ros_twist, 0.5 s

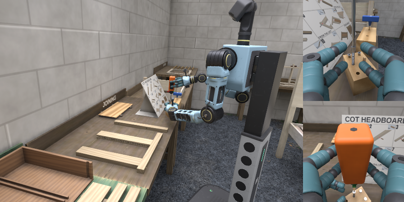R 526 -31 1050, 82 50 -28, 52 -85 0, 34, tips 18 -25 130, 19 26 131, -19 26 130, -19 -24 130. L 500 1 886, 66 -74 -7, -75 -66 0, 20, tips 19 18 131, 19 -18 131, -19 -18 131, -19 17 131. Base. Camera -338 1162 1376, 63 -71 -31, -74 -68 4

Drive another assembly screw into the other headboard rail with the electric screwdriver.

right_twist: {linear: {x: 0.001, y: 0.000, z: 0.002}, angular: {x: 0.00, y: 0.00, z: 0.00}}
right_gripper: {position: 0.020}
right_thumb: {thumb_x: 0.000, thumb_y: 0.000, thumb_z: 0.000}
right_index: {index_x: 0.000, index_y: 0.000, index_z: 0.000}
right_middle: {middle_x: 0.000, middle_y: 0.000, middle_z: 0.000}
right_ring: {ring_x: 0.000, ring_y: 0.000, ring_z: 0.000}
left_twist: {linear: {x: 0.000, y: 0.000, z: 0.000}, angular: {x: 0.00, y: 0.00, z: 0.00}}
left_gripper: {position: 0.020}
left_thumb: {thumb_x: 0.000, thumb_y: 0.000, thumb_z: 0.000}
left_index: {index_x: 0.000, index_y: 0.000, index_z: 0.000}
left_middle: {middle_x: 0.000, middle_y: 0.000, middle_z: 0.000}
left_ring: {ring_x: 0.000, ring_y: 0.000, ring_z: 0.000}
cmd_vel: {linear: {x: 0.000, y: 0.000}, angular: {z: 0.000}}
